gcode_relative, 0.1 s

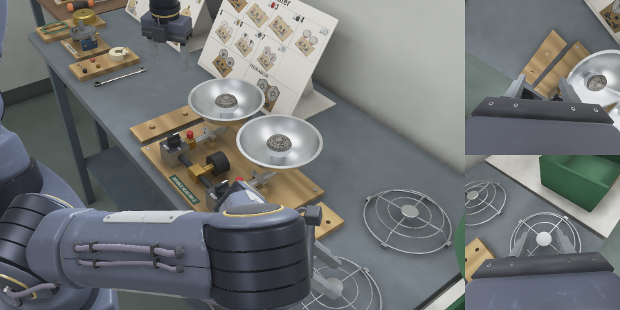R 475 -376 47, 53 -52 -67, -70 -71 0, 54. L 520 250 169, 0 1 -100, 55 -83 -1, 68. Base. Camera 39 -691 765, 44 62 -65, 81 -58 -1

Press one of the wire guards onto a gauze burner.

T2 G91 G1 X-7.7 Y16.5 Z-1.5
